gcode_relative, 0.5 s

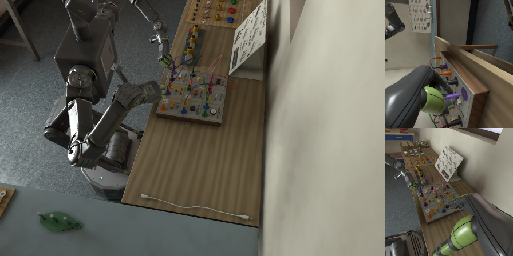R 323 -279 378, -31 38 -87, 77 64 1, 96, tips 15 -12 123, 21 106 124, 4 106 125, -13 107 122, -28 104 102. L 369 196 78, 66 -31 -68, 40 91 -2, 2, tips 17 -34 124, 16 -58 126, 6 -44 65, -10 -42 58, -22 -41 53. Base. Camera 531 -1047 1247, -2 59 -81, 100 7 2

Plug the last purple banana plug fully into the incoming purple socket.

T2 G91 G1 X1.1 Y-0.2 Z-3.8 A0.0 B0.0 C0.0 S0.3
T2 M100 (middle) 0.1 -0.3 1.1
T2 M100 (little) 0.7 0.0 1.0
